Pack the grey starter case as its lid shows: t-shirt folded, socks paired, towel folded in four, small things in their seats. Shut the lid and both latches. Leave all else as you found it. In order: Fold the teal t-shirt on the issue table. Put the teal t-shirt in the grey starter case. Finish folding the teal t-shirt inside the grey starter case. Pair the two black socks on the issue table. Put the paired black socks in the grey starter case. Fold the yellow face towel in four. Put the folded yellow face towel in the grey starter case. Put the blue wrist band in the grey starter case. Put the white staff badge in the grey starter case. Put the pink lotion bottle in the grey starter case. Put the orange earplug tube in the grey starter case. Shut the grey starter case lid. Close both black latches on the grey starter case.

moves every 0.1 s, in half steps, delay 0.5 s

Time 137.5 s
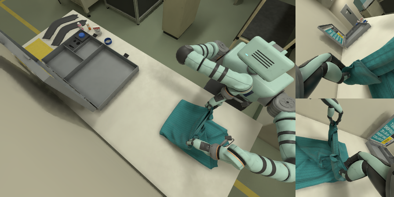C567 R581682310515598488402513484000t515537602i517550605m503546604e541638369 L547682264479597507590522463000t513465603i514452605m504453605e646662238

R517518488 L517516488499504494500
R510508497 L508506497498502496500
hold
L502496504
hold
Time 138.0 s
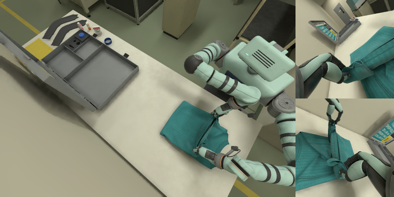C567 R591692302512599491401511488000t515537602i517550605m503546604e550640355 L557692256489599507589513457000t513465603i514452605m504453605e653665236

hold
hold
R500496502 L498496504
hold
R500496502
hold
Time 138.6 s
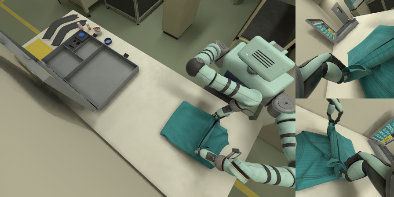C567 R593694301512599491401511489000t515537602i517550605m503546604e553641352 L559694255492599507589511455000t513465603i514452605m504453605e654666235

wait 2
R498496502 L496496502 B498501500
R492496501 L490496501 B496502500
R488496499 L488496501 B494503500
R482498498 L484496498 B491504500
R478498498 L480496498 B489505500
